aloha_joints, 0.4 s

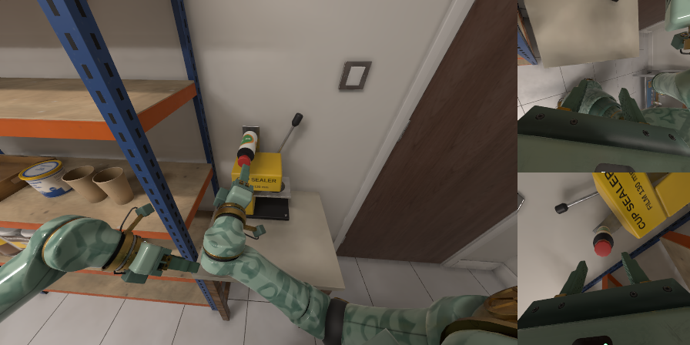R joints 24 -1 -43 115 -42 -93 18, 531 -122 333, 90 -43 1, 21 43 -88, 62. L joints 57 42 -58 120 -120 84 -3, 399 59 226, -6 -62 -78, -66 -56 50, 58. Torso joints 300. Base. Head -22 38. Camera 162 -32 648, 73 -29 -62, -37 -93 0
[1.000, 0.741, -1.015, 2.090, -2.100, 1.471, -0.046, 0.53, 0.417, -0.016, -0.749, 2.014, -0.726, -1.615, 0.322, 0.57, 0.300, 0.000, 0.000, 0.000, -0.379, 0.665]

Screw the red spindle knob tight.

[1.000, 0.741, -1.015, 2.090, -2.100, 1.471, -0.046, 0.53, 0.393, -0.029, -0.773, 2.033, -0.753, -1.634, 0.324, 0.57, 0.300, 0.000, 0.000, 0.000, -0.378, 0.665]
